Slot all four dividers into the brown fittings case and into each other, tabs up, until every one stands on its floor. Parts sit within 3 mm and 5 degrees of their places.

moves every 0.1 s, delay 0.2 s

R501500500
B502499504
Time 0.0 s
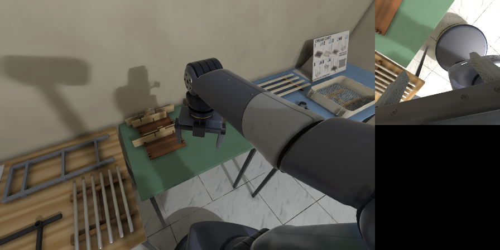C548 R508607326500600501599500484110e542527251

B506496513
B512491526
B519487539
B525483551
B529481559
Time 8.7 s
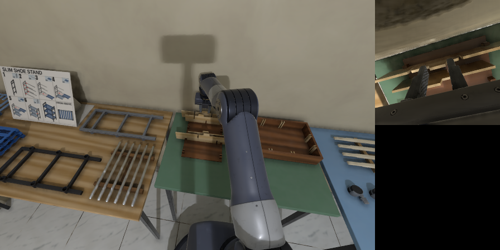C548 R526663423503598522599500483035e532575331

R501491492500510502494
R501496493501516503500
R501498494501520504494
R501499494500522505500
R501499494500523505494
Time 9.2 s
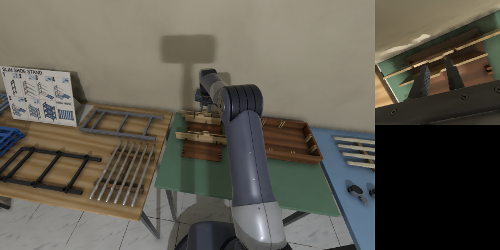C548 R526657421504597522595503469029e533570328

R502499496500523505500
R502499497500524505500
R502499497499525505500
R502499497499524505500
R502499497499524505500
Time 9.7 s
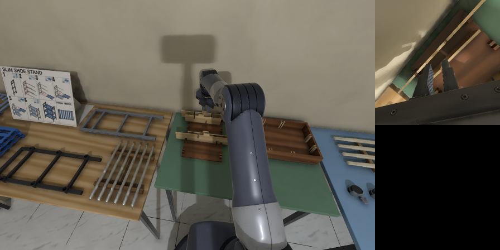C548 R526657419503598521572512432018e533569328

R502499498499524505500
R502499498499525505500
R502500499498525504500
R502500500498524504500
R502499500498524504500
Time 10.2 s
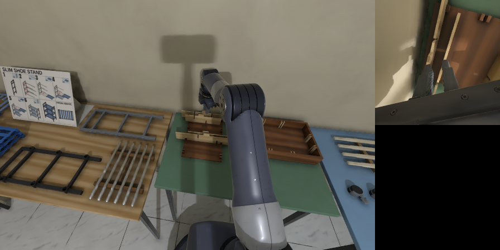C548 R527657418503598517532515406018e533569328

R503498500498521503500
R503499502499518503500
R502500504499512502500
R502499505499506501500
R502499503
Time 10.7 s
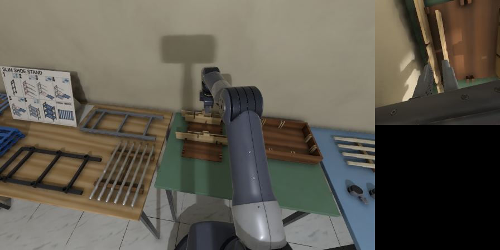C548 R528657418502599513489513401018e534573330

R501499501
hold
hold
hold
R501500501
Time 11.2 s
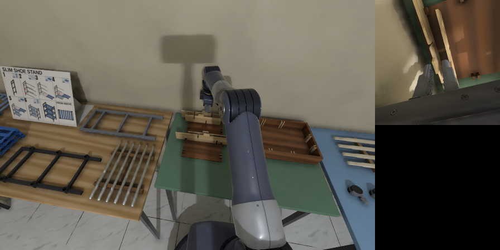C548 R528657420502599511484512402018e534576332

R501502502
R501504502
R501504502
R501504501
R501504500
R501505500
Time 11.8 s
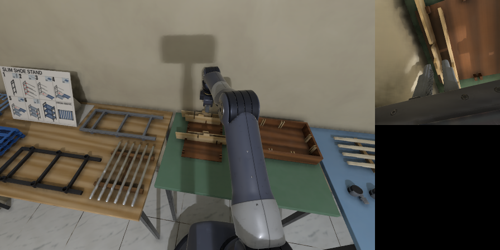C548 R528659421502599511484511402018e534578333

R501505500
R501505499
R500504499
R500504499
R500505499
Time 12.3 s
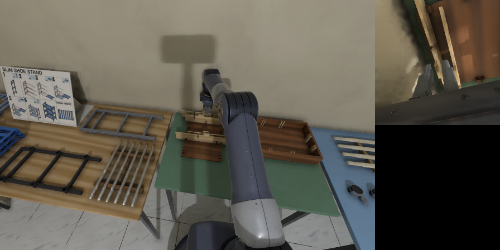C548 R529662422502599511484512402018e534580334

R501505499
R501504499
R501504499
R500504499
R500505499
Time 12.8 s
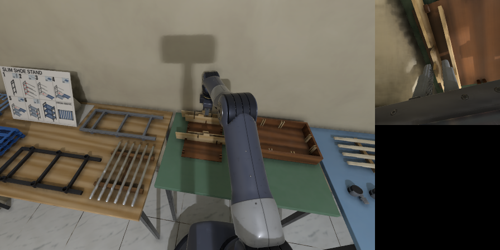C548 R529665422502599511484512402018e534581334

R501505499
hold
hold
R500499499500500500482
hold
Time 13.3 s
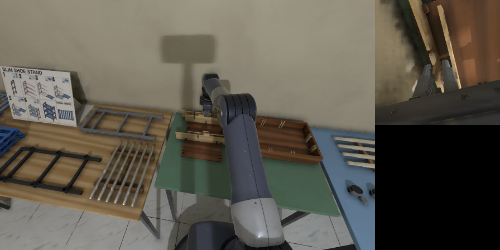C548 R529668422502599511484512402018e534582335

hold
hold
hold
R501499499501500500500
hold
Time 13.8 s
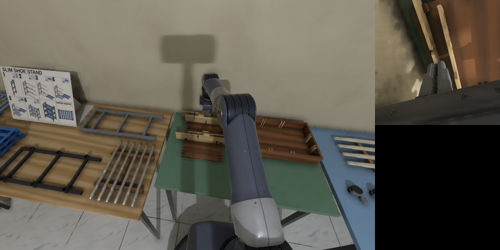C548 R529668422502599511484511402004e534582335

hold
R501499499500500500500
R501498499499500500500
R501497499
R500495499
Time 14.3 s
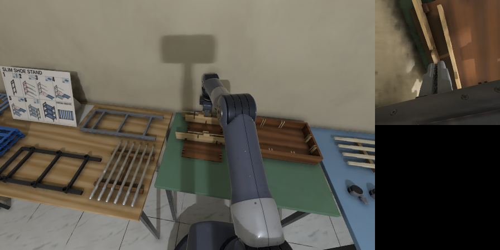C548 R529668422502599511484511402004e534582335

R500492499502500500500
R500489499
R501484498
R501479498
R500469496
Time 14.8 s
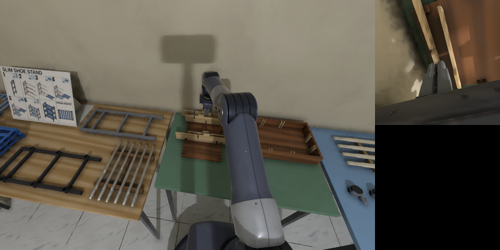C548 R529665422502599512484512402004e534580334

R501461495
R511459491
R525465487
R537477484
R545487482
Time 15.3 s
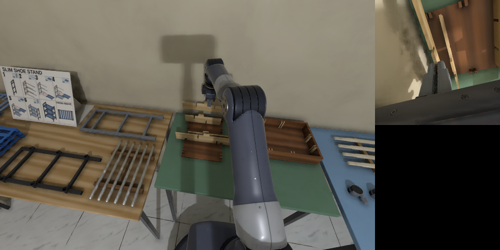C548 R532647419502599512484512402004e535572330

R548494481499500500500
R548497481498500500500
R549499483498500500500
R549499483498500500500
R548499483497500500500
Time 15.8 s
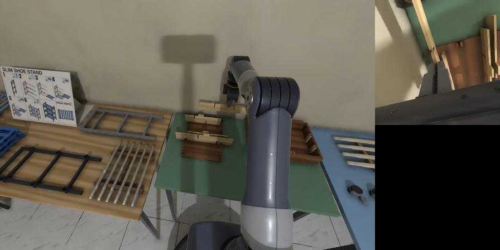C548 R556642409501599510484510402004e546561322

R548499484497500501500
R549499484497500501500
R549499483497500500500
R548499483497501500500
R548500483
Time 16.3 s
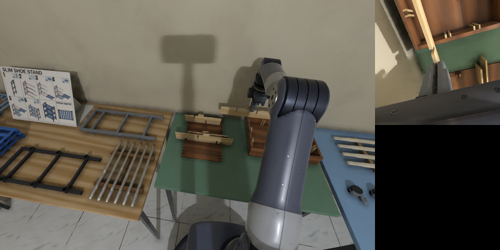C548 R583642401500600505484505401004e559560319

R549501482498500500500
R547502482
R544506484
R538509485
R528513489
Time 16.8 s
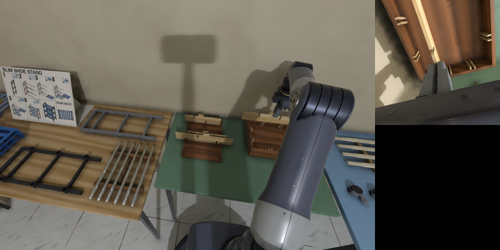C548 R610643391500600501483501401004e572562317

R521515492
R512515495
R504510497
R500505498
R500501499
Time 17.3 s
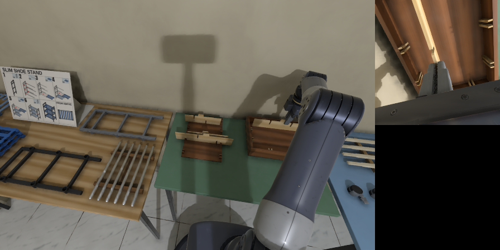C548 R622650387500600501483501401004e579566316

hold
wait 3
R499499500
hold
R499500500
hold
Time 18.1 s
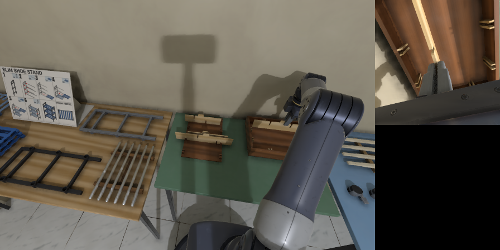C548 R622651387500600501483501401004e580567317

hold
hold
R500500498
R501502497
R501503497
R500504498
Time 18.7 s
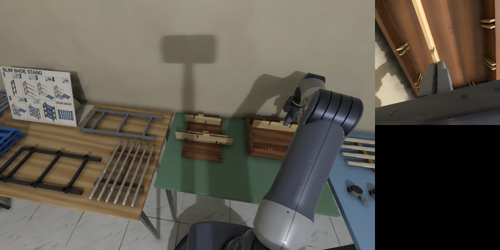C548 R622652387500600501483501401004e580567317

R500505499
R500505499
R500504499
R499504499
R499505499
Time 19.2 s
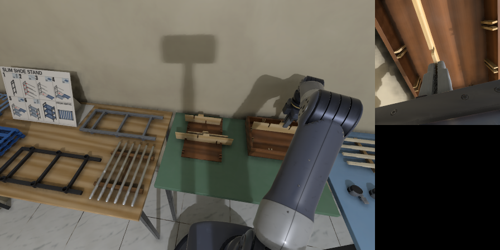C548 R622655386500600501483501401004e580568317

R500505499
R500504499
R500504499
R500504499
R500505499
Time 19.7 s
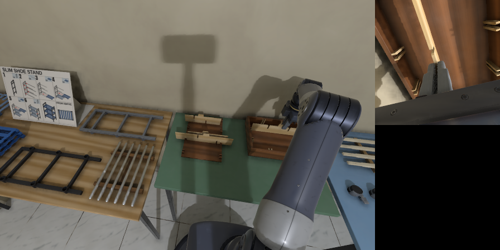C548 R622658386500600501483501401004e580569317

R500505499
R499505499
R499504499
R500504500
R500504499
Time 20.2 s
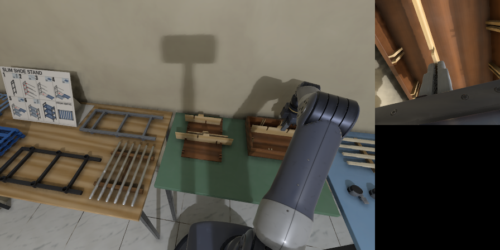C548 R622661386500600501483501401004e581570318

R500504499
R500504499
R500505499
R499505499
R499505499
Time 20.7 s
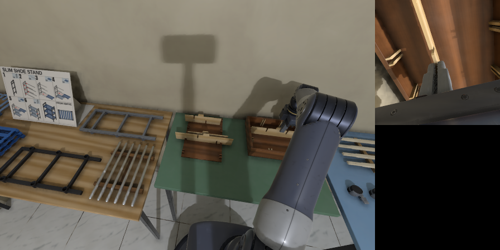C548 R622664386500600501483501401004e581571319

R500505499
R500505499
R500503499
hold
hold
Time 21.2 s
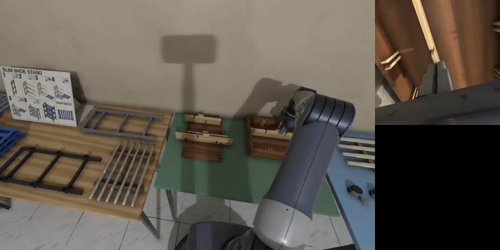C548 R622667386500600501483501401004e582572319

R499500499500500500511
hold
hold
hold
hold
hold
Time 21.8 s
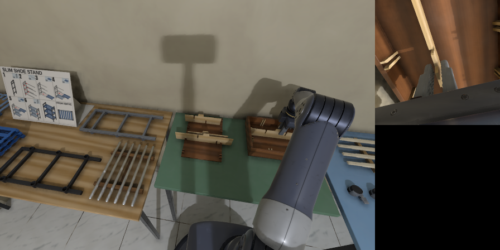C548 R622667386500600501483501401015e582573320

R500487500500500500513
R499474500
R492464501
R483462502
R467472505
R453485509
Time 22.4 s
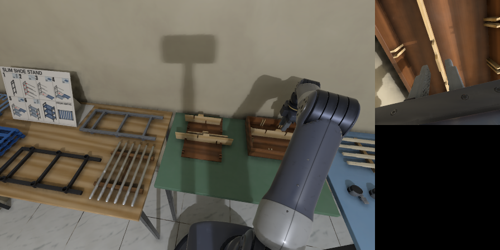C548 R619656387500600501484501401028e580568318

R448494511
R447496511
R446498511
R446499512500500500500
R448500513
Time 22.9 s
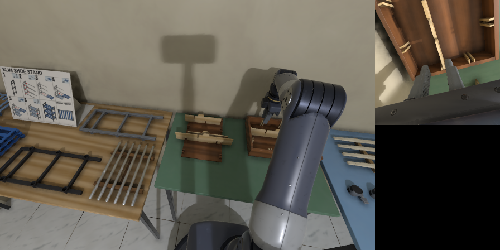C548 R593649393501600501483501401028e567561317

R447499514
R447499514
R448499514
R448499515
R449499516500500500500
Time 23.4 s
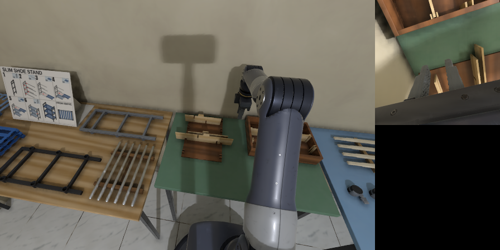C548 R564650401501600501483501401028e553560321

R449500516
R448501517
R453503516
R457506515
R466509512
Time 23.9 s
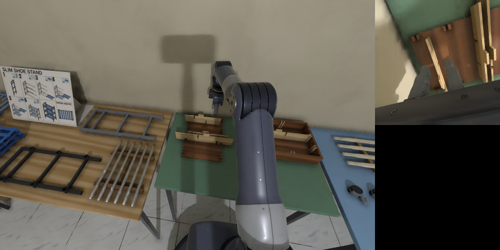C548 R535650411501600501483501401028e539568328

R473511510
R484512506
R492511502
R498506500
hold
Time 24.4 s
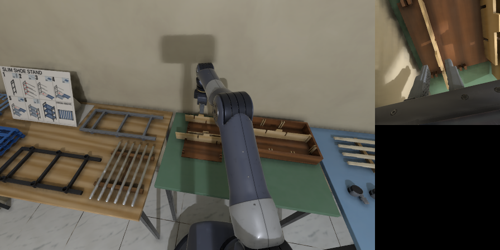C548 R520656416501600501483501401028e531579333

hold
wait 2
R502499499
hold
R502499498
hold
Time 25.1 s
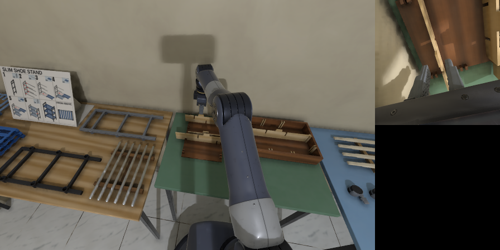C548 R520657417501600501483501401028e530580334

hold
hold
R500505499
R499512499
R499518499
R500521499
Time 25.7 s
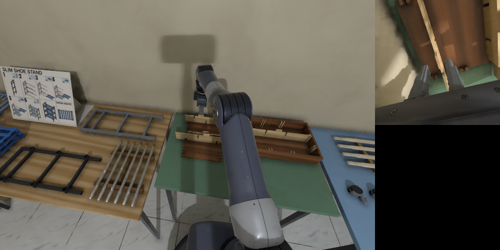C548 R520659416501600501483501401028e530580334

R501521498
R501518499
R501513499
R501509499
hold
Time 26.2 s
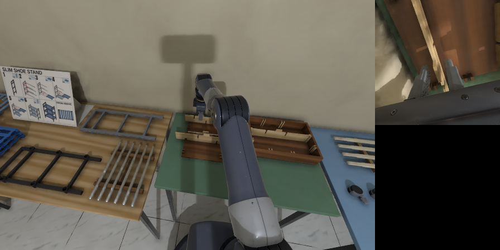C548 R520670416501600501483501401028e530584335

hold
R500499499500500500472
R500499499
hold
hold
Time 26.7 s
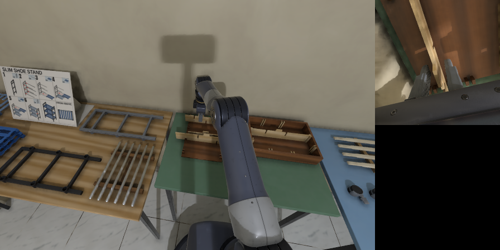C548 R520672416501600501483501401022e530586336

hold
hold
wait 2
R501489499
R501478499
R501465499
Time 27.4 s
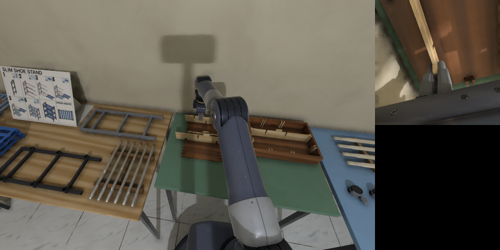C548 R520671416501600500483501401004e530586336

R501458499
R505454496500498500500
R510457493500495500500
R520467487500489500500
R529479481499484500500
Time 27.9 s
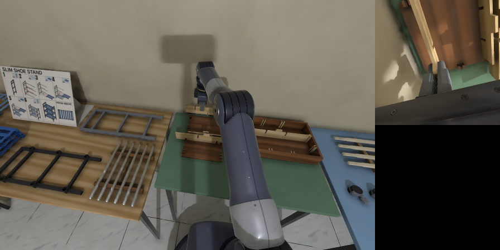C548 R521651415501600501485501401004e531578332

R533487478499482500500
R535492478500481500500
R535495479500481500500
R535497480500481500500
R535498481500481500500
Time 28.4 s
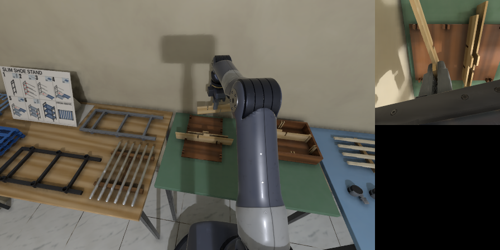C548 R537642406501600501517501401004e538563324

R536499482500481500500
R536499483500481500500
R535499483500481500500
R535499484500481500500
R536499485500481500500
